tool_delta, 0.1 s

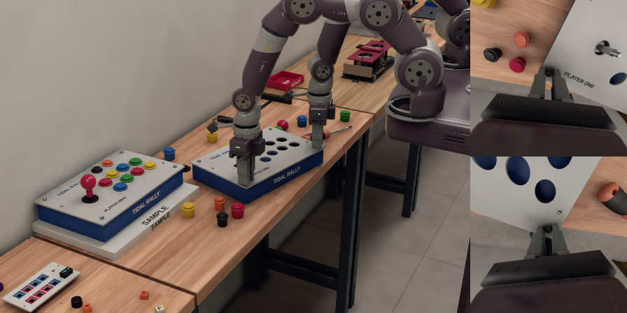R 227 820 1740, 1 100 0, 17 0 99, 17. L 22 819 1528, 0 100 0, 46 0 89, 17. Base. Camera 893, 0 44 90, 100 1 0

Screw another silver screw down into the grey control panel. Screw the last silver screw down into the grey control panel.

R500500500501500546483 L500500500500500546483 B500500500
